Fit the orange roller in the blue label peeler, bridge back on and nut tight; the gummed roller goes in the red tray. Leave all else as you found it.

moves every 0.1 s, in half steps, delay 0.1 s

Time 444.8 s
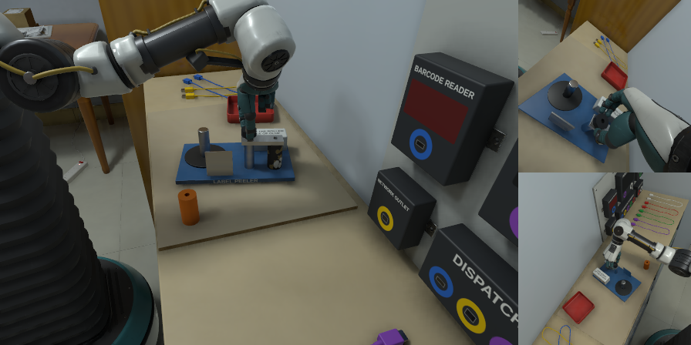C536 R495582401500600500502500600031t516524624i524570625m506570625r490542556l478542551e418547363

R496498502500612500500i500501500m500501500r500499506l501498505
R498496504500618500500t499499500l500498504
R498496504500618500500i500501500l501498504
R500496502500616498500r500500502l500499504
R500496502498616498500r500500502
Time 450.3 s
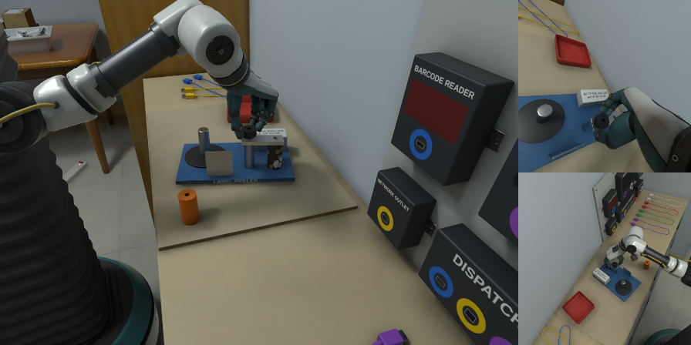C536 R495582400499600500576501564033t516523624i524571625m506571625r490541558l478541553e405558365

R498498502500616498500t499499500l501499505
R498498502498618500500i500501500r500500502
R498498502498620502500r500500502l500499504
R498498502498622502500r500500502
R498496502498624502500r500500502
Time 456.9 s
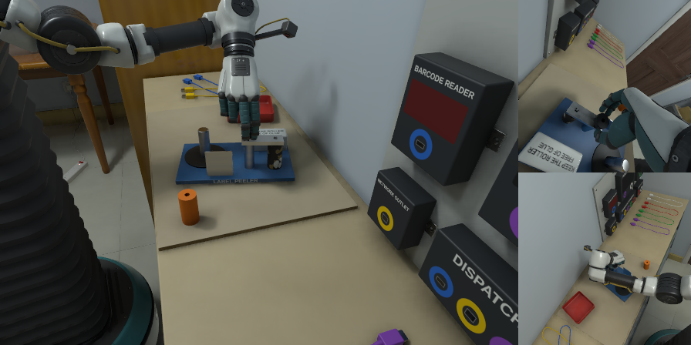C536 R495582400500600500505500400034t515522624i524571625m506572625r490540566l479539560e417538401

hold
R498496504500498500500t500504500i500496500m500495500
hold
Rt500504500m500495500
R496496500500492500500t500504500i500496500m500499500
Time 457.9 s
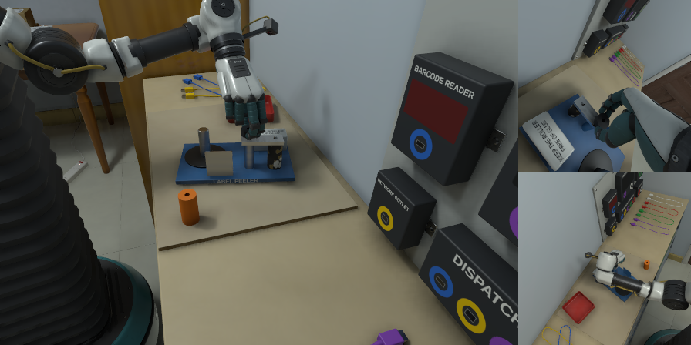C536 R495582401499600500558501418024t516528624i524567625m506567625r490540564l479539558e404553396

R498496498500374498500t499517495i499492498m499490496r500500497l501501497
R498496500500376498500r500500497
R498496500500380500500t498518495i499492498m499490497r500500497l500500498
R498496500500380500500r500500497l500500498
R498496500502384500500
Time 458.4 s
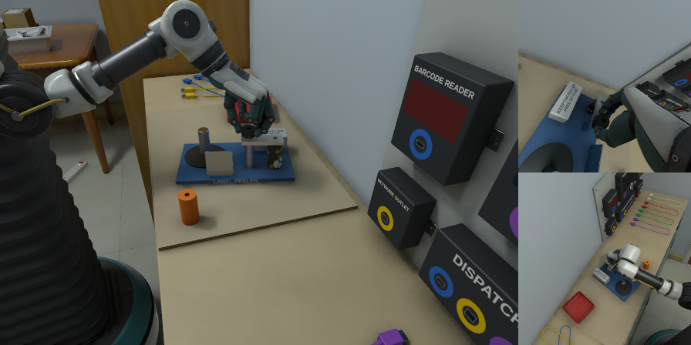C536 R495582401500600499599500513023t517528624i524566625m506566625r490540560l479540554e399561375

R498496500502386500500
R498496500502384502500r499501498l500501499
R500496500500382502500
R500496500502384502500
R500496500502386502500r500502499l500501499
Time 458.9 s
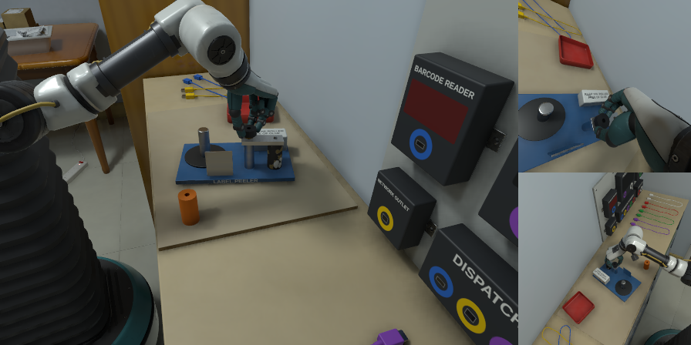C536 R495582400500600499541501591023t516528624i523565625m505566625r490541557l479541552e414551362

R498496502502398502500
R498496502502412502500
R500496502500422502500t498519494
R498494502500446502500
hold
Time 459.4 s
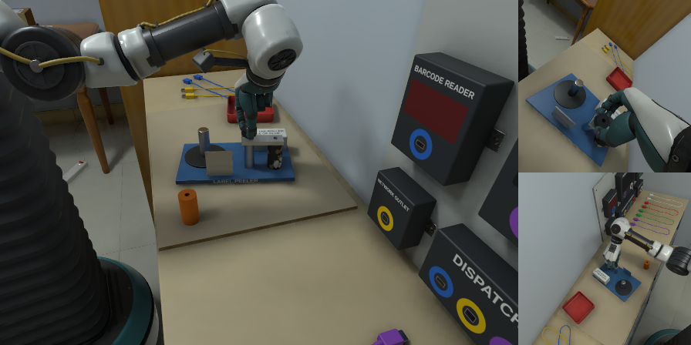C536 R495582400500600500463501593023t516528624i524565625m506566625r490542556l478542551e429533373

hold
R498496502500500500500
hold
Rt497518494m501490496
R498496502500500500500
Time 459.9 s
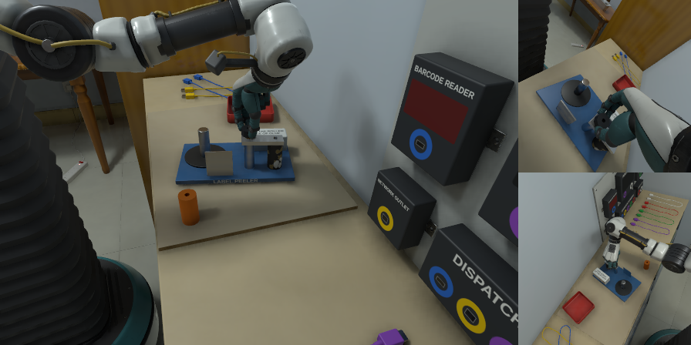C536 R495582400501600500458500591023t516528624i524565625m506566625r490542556l478542551e430533373

hold
hold
hold
Rt498513497i499495499m499493498
R498496504500506502500t499504499i500499499m500498499
R498496504500532502500t500499500i500501500m500501500
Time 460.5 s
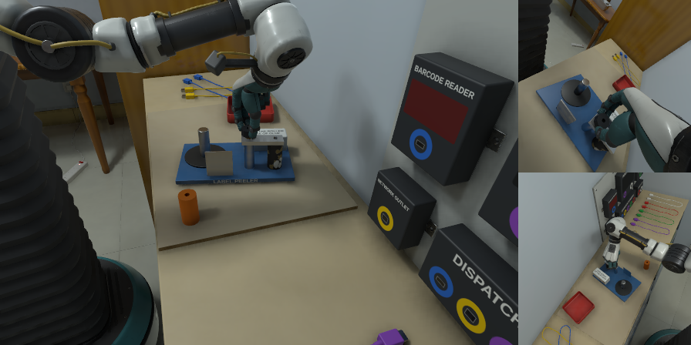C536 R495582400501600500458500591024t515528624i524565625m507566626r490542556l478542551e429533373

R498496502500560502500t500497500i500504500m500503500
R496496502500576502500t500496500i500504500m500504500
R496496500500590502500
R496496502500602500500m500503500r500499501l500499501
R494496501500612500500i500501500m500501500r500499504l500500503
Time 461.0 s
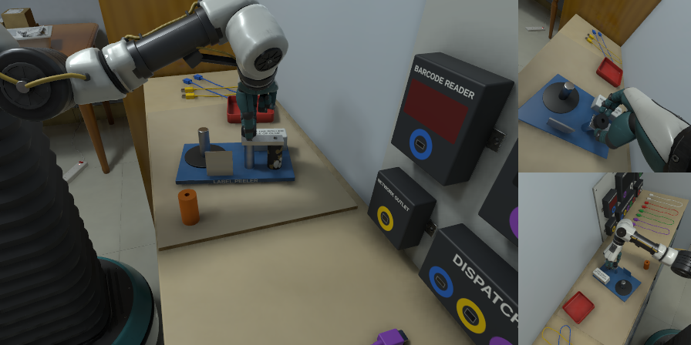C536 R495582400500600499517501599033t515523624i524570625m507571626r490542556l478542551e416550362

R496496504500616498500l500499503
R498496504500616498500m499500500r500499507l501498506
R498496502500616500500
R498496502500616500500r500499505l500500503
R498498502498618500500r500500502l500500502
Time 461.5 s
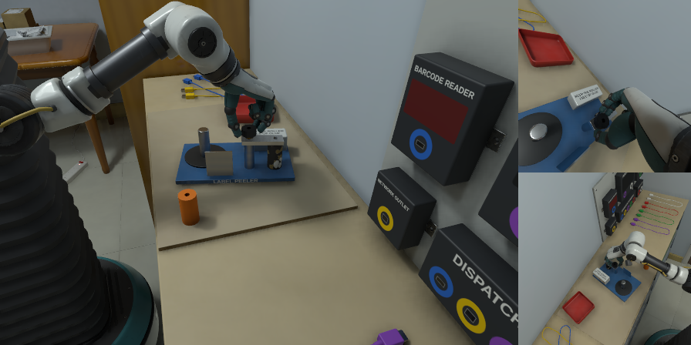C536 R495581400500600501592500538034t515522624i524571625m506572626r490540564l479539558e400561373

R498498502498618500500
R498498502498622502500
R498496502498624502500
R498496504498626502500
R498496504498624502500
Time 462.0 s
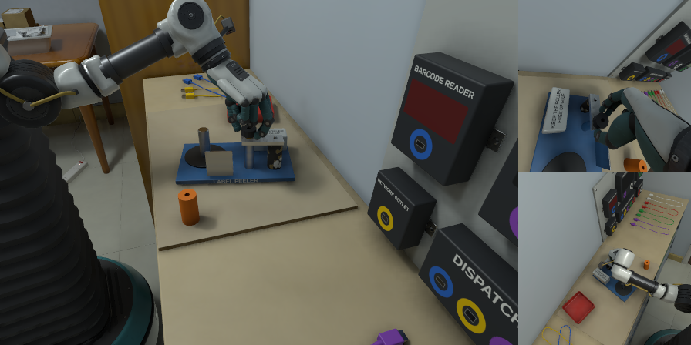C536 R495582400500600501579501439034t515522624i524571625m506572626r490540566l478539559e403555394

R498494502496616502500
R498494502498606500500
R496492500498572500500
R496494500498532500500
hold
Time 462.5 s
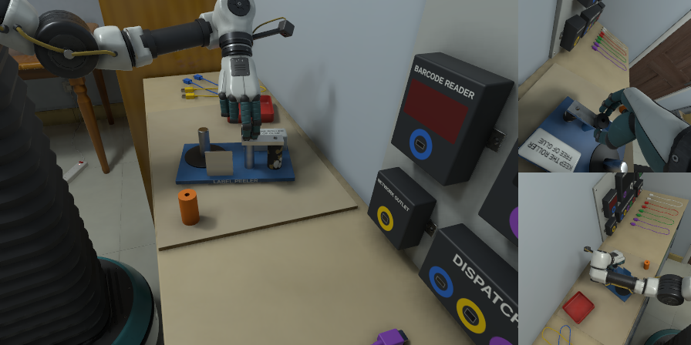C536 R495581400500600500507500400034t515522624i524571625m506572626r490540566l478539559e416539401

R496496502500500500500
hold
Rt500505500i500497500m500494499
hold
Ri500497501m500495500
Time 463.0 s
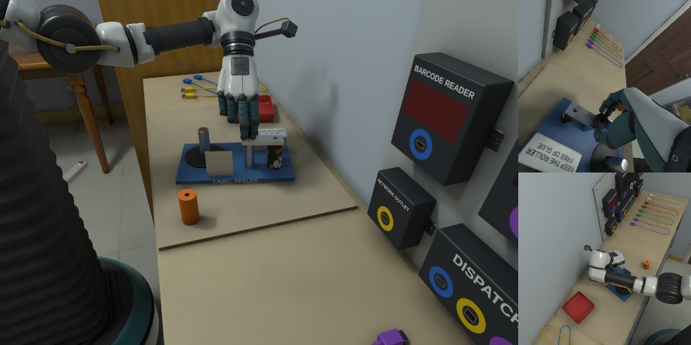C536 R495581401500600499506499400030t515525624i524569625m506569625r490540566l478539559e416539402

Rt500499500i500497500m500496500
R498496500500484500500i500495500m500501500
R498498500502448500500t500503500i499498500m500499500
R496498502502414500500t501511498i499496499m500496498r500500499l501500499
R496498502500392500500t501517496i499493498m500492497r500500497l501500497
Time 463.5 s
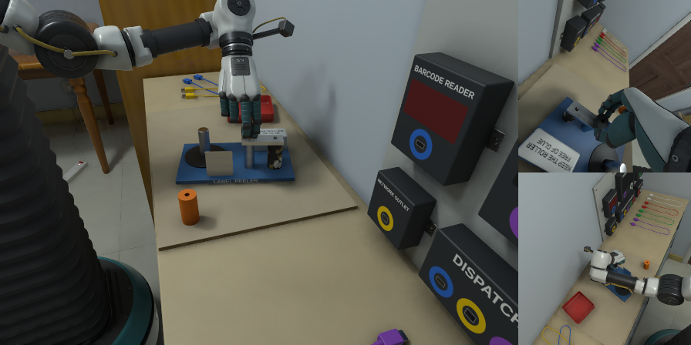C536 R495582400500600501529501404026t516525625i524566626m506567625r490540566l478539559e410547399

R496496502498382500500t500520494i499490497m500490496
R496496500500376498500t499518494m500490496r500500497l501500497
R496496500500376498500t499518494i498489497m500489496r500500497l500500498
R498496500500376500500l500500498
R498496500500378500500r500500497l500500498
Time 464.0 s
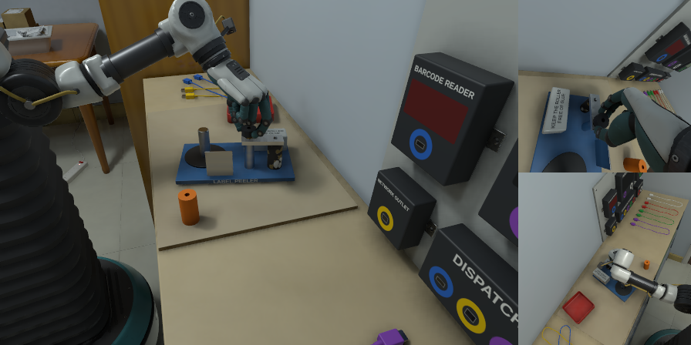C536 R495582400500600500594500466023t517528624i524566625m506566625r490540562l479539555e399559388

R498494502500382500500
R496494502502384500500i499490497r500501497l500501498
R496496502502384500500
R496496502502384502500
R496494502502384502500r499501499l500501499
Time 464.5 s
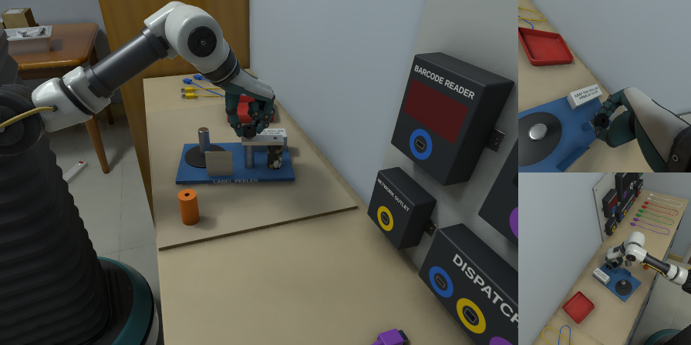C536 R495582400501600499570500572023t516528624i524565625m506566625r490541558l479540552e408556363

R496494500502384502500
R498494500502390500500
R496494502502404500500i498492498r500501499l500501499
R496494502500416500500
R496494502500428500500t499513497i499495499m500492498r500501499
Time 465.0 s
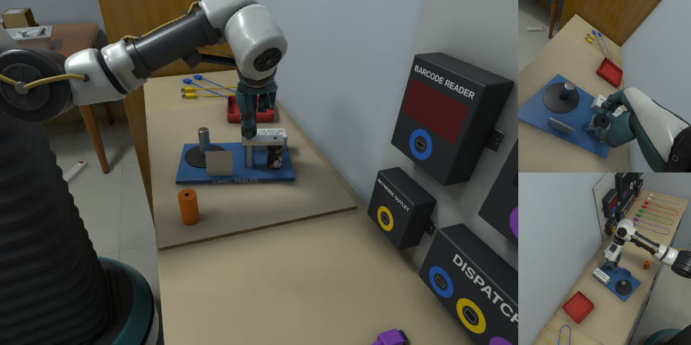C536 R495582400500600500484500599023t515527624i524565625m506566625r490542556l478542551e425539368

R496494502500454500500
Rt499515496i499494498m500492497
Rt500517495i499493498m499491496
Rt499514496i499495498m499493497
Ri499496499
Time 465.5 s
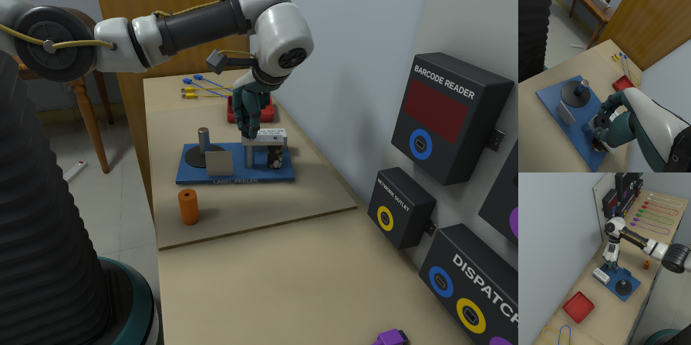C536 R495581401500600500458500591023t515527624i524564625m506565625r490543556l478542551e430533373

Rt500506499i500498500m500497499
Rt500499500i500500501m501500500
R498496502500520500500t500497500i500502500m501502500
R498496500500550500500t500496500i500504500m500504500
R496496498500572500500t500497500i500504499m500504500
R494496497500586500500
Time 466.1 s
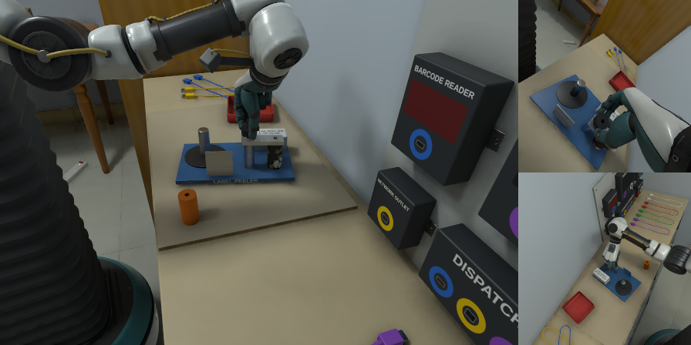C536 R495581401500600500473500596029t515523624i524567626m506568625r490543556l478542551e427537370

R496498502500600500500t500499500i500502500m500502500r500500501l500500501
R496498502500610500500r500500503l500498504
R496496504500616498500r500499503l500499503
R498496504500618498500i500501500r500498506l501499504
R498496504500616500500r500499504
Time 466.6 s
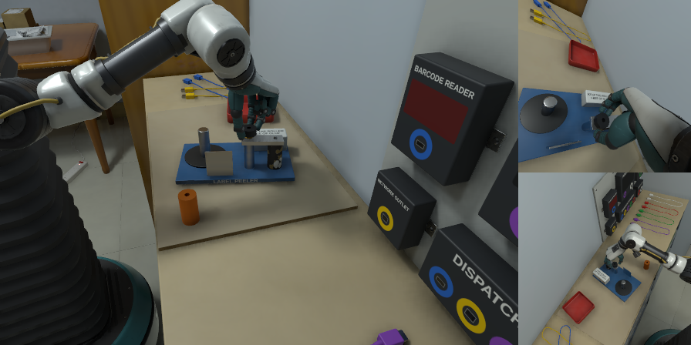C536 R494581400500600500565500576035t515522624i524571625m506571625r490542559l478541554e406558364

R498498502500614500500r500500504l501498504
R498498502498616500500t500501500r500500502
R498500502498618502500r500500502l500499503
R498498502498622502500r500500502
R498496502496624502500r500500502
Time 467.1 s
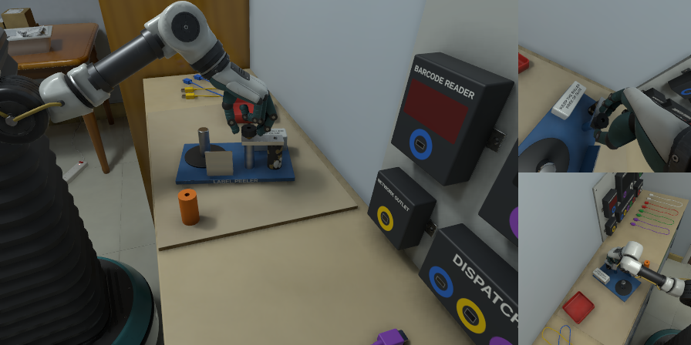C536 R495581400500600502599501484034t515522624i524571625m506571625r490541564l478539559e398560386

R498496504496624502500r500499501
R500496504498624500500
R498496502498618500500
R498494500498610502500
R496494500498582502500
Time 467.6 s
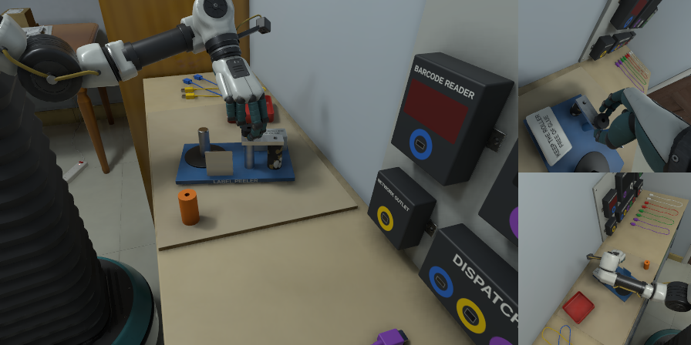C536 R495582401500600501534501406034t515522624i524571625m506571625r490540566l478539559e412544400

R496492500498544500500
hold
hold
hold
R498498502t500505500i500495500m500495500
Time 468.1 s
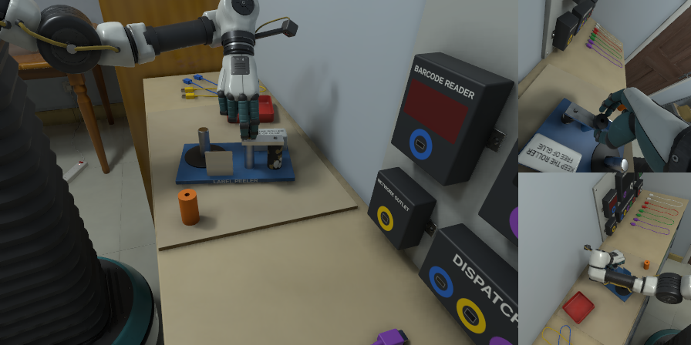C536 R495581400500600500505500400034t515522624i524571625m506571625r490540566l478539559e416539401

hold
R498498500500498500500t500505500i500495500m500495500
R498496500500492500500t500499500i500495500m500495500
R498496500500460500500t500499500i499500500m500494500
R498496502500424500500t500505499i499498499m500498499
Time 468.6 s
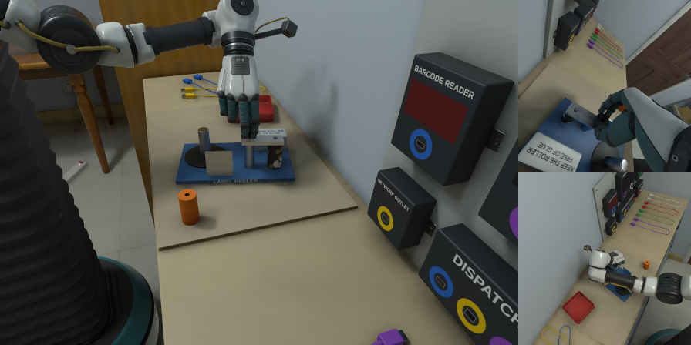C536 R495581400500600500510500401026t515525625i524566626m506565626r490540566l478539559e414541401

R496498502500396500500t501514497i499495499m500496498r500500498l501500498
R496498502500384500500t501520494i499490497m500494496r500500497
R498496502500376500500t501517495r500500497l501501497
R498496502500376500500t501518495i499489497m500492497r500500497
R498496502500376498500t502518495i498488497m500491497r500500497l501501498
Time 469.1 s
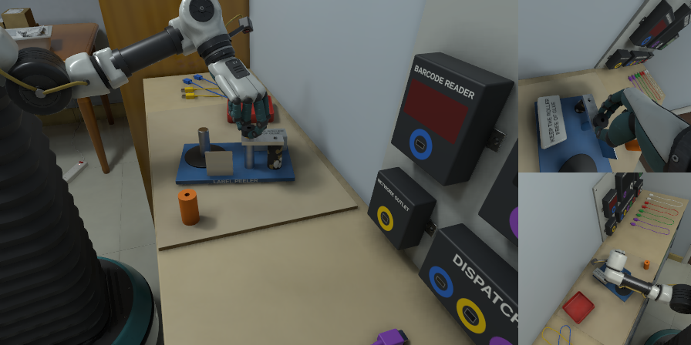C536 R495581400499600500587501451023t515528624i524567625m506565625r490540563l479539557e399558389

R498496502500378498500r500500497l500500498
R498496502500380500500i498489497r500500497l500500498
R496496504500384500500
R496496504502386500500t502519494r500501497l500501498
R496496504502384502500
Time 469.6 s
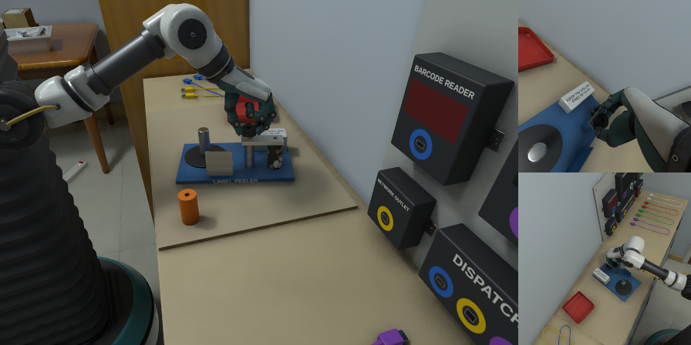C536 R495581400500600499586500551023t515528624i523566626m506565625r490540559l479540554e404559366

R496496502500382502500
R494496501500384502500i499489497r500501499l500501498
R494496501502388500500
R496496502502400500500
R496496502502412500500r499501499
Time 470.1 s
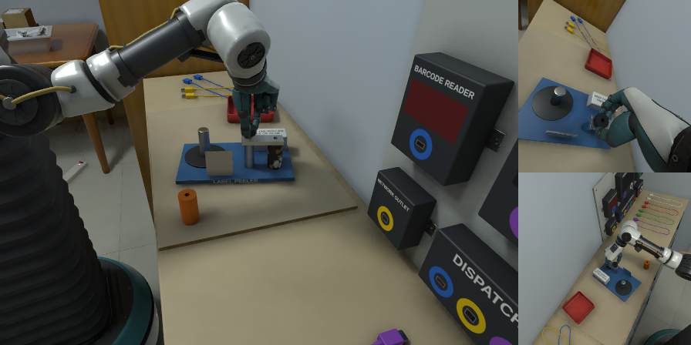C536 R495581400500600499513501599023t514528624i524566625m506565625r490541557l478542551e418547363

R496496502500424500500
R494492501500448500500
R494490501500476500500
hold
R496492500
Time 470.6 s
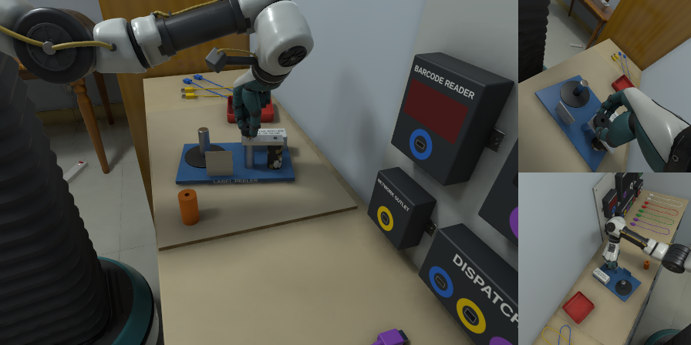C536 R495581401500600500458500591023t514528624i524566625m506565625r490542556l478542551e430533373

hold
R496494502
hold
R496492502
R496478502
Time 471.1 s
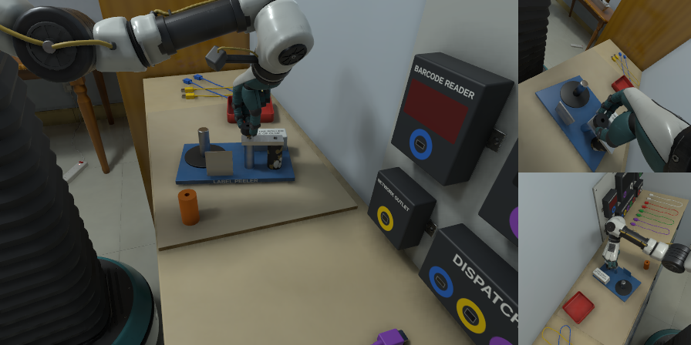C536 R495580401500600500459500591023t514528624i524566625m506565625r490542556l478542551e430533373

R493464507500502500500t504519495r500501500
R490458527500510500500
R483470555500518500500
R476496588500526500500
R470522608500530500500
